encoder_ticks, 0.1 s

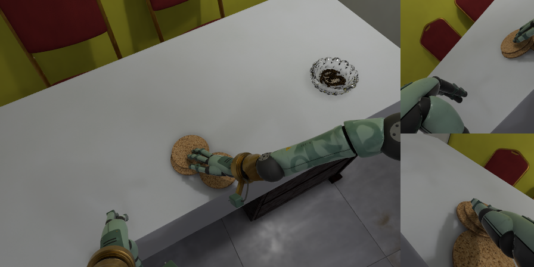R joints 100 21 50 95 -135 -26 104, 460 -9 767, -6 32 -95, 97 23 2, 24, tips 47 87 62, 22 120 81, 1 128 84. L joints 161 28 9 132 68 25 -85, 388 196 887, 0 0 -100, -100 0 0, 81, tips 13 10 103, 18 -89 104, 3 -90 105. Torso joints 589. Camera 244 88 1420, 47 -18 -87, -46 -89 -6
3189,2281,2619,3124,515,1749,3233,24,47,87,62,22,120,81,1,128,84,3876,2366,2149,3546,2822,2328,1079,81,13,10,103,18,-89,104,3,-90,105,589

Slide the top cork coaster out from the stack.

3193,2245,2601,3080,570,1778,3209,21,47,87,62,22,120,81,2,123,90,3875,2365,2148,3545,2823,2326,1078,81,13,10,103,18,-89,104,3,-90,105,588
